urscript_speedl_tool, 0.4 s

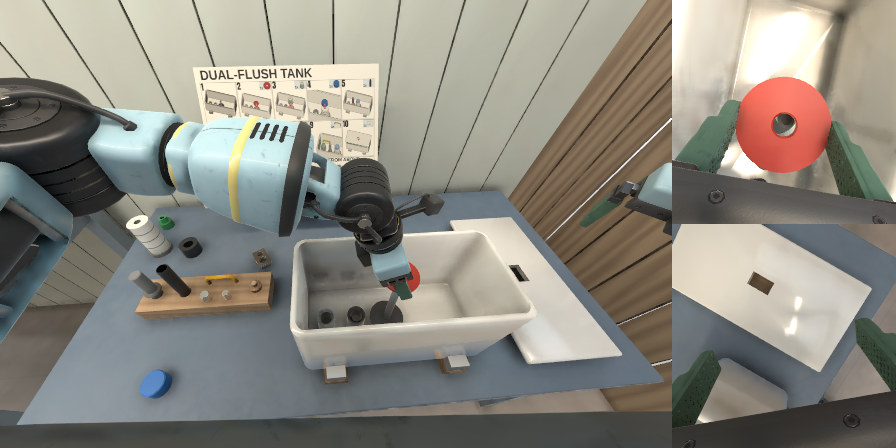R 467 282 232, 24 94 24, 72 0 -69, 110. L 116 380 228, 40 92 2, 8 -1 -100, 69. Base. Head -1 47. Camera 612, 0 73 68, 100 0 0

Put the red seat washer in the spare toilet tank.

speedl(in_tool([0.000, 0.000, 0.000, 0.00, 0.00, 0.00]), a=5) # right
rq_move(0) # right
speedl(in_tool([0.000, 0.002, 0.017, 0.00, 0.00, 0.01]), a=5) # left
rq_move(119) # left
set_base([0.000, 0.000, 0.000])
set_head([0.00, 0.00])
